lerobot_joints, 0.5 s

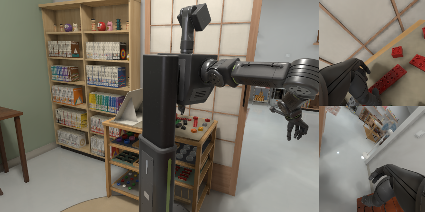R joints 30 97 -59 126 37 -42 69, 404 -400 199, 0 0 -100, 99 -17 0, 41, tips 13 12 105, 20 66 106, 5 66 105, -8 33 55, -18 33 50. L joints 29 66 -58 81 30 -45 77, 491 504 56, 0 0 -100, -79 -62 0, 26, tips 13 -13 91, 13 -66 91, 5 -37 63, -8 -34 56, -18 -33 50. Torso joints 772. Base. Camera -644 -794 578, 55 80 -25, 83 -56 3
{"right_j1.pos": 29.9, "right_j2.pos": 96.5, "right_j3.pos": -59.5, "right_j4.pos": 126.2, "right_j5.pos": 37.2, "right_j6.pos": -42.1, "right_j7.pos": 69.5, "right_grip.pos": 51, "right_thumb_x.pos": 12.6, "right_thumb_y.pos": 12.2, "right_thumb_z.pos": 104.7, "right_index_x.pos": 20.3, "right_index_y.pos": 65.7, "right_index_z.pos": 105.5, "right_middle_x.pos": 5.2, "right_middle_y.pos": 66.3, "right_middle_z.pos": 105.3, "right_ring_x.pos": -8.4, "right_ring_y.pos": 33.5, "right_ring_z.pos": 55.3, "right_little_x.pos": -18.2, "right_little_y.pos": 32.7, "right_little_z.pos": 50.1, "left_j1.pos": 28.8, "left_j2.pos": 66.4, "left_j3.pos": -57.6, "left_j4.pos": 81.0, "left_j5.pos": 29.8, "left_j6.pos": -44.6, "left_j7.pos": 76.6, "left_grip.pos": 32, "left_thumb_x.pos": 12.7, "left_thumb_y.pos": -13.0, "left_thumb_z.pos": 90.8, "left_index_x.pos": 13.2, "left_index_y.pos": -66.3, "left_index_z.pos": 91.3, "left_middle_x.pos": 5.1, "left_middle_y.pos": -36.8, "left_middle_z.pos": 62.6, "left_ring_x.pos": -8.4, "left_ring_y.pos": -33.8, "left_ring_z.pos": 55.5, "left_little_x.pos": -18.2, "left_little_y.pos": -32.8, "left_little_z.pos": 50.4, "t1.pos": 772.1, "forward.pos": 0.0, "left.pos": 0.0, "turn_left.pos": 0.0}

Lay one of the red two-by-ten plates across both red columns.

{"right_j1.pos": 29.9, "right_j2.pos": 96.6, "right_j3.pos": -59.5, "right_j4.pos": 126.3, "right_j5.pos": 37.2, "right_j6.pos": -42.1, "right_j7.pos": 69.5, "right_grip.pos": 52, "right_thumb_x.pos": 12.7, "right_thumb_y.pos": 11.8, "right_thumb_z.pos": 104.6, "right_index_x.pos": 20.3, "right_index_y.pos": 65.8, "right_index_z.pos": 105.5, "right_middle_x.pos": 5.2, "right_middle_y.pos": 66.3, "right_middle_z.pos": 105.2, "right_ring_x.pos": -8.4, "right_ring_y.pos": 33.6, "right_ring_z.pos": 54.8, "right_little_x.pos": -18.0, "right_little_y.pos": 32.7, "right_little_z.pos": 50.1, "left_j1.pos": 28.1, "left_j2.pos": 58.1, "left_j3.pos": -58.0, "left_j4.pos": 70.9, "left_j5.pos": 25.0, "left_j6.pos": -40.8, "left_j7.pos": 77.1, "left_grip.pos": 32, "left_thumb_x.pos": 12.7, "left_thumb_y.pos": -12.9, "left_thumb_z.pos": 90.8, "left_index_x.pos": 13.2, "left_index_y.pos": -66.6, "left_index_z.pos": 91.3, "left_middle_x.pos": 5.2, "left_middle_y.pos": -36.9, "left_middle_z.pos": 62.7, "left_ring_x.pos": -8.2, "left_ring_y.pos": -33.9, "left_ring_z.pos": 55.9, "left_little_x.pos": -18.0, "left_little_y.pos": -33.1, "left_little_z.pos": 50.8, "t1.pos": 772.1, "forward.pos": -0.1, "left.pos": -0.1, "turn_left.pos": 0.0}
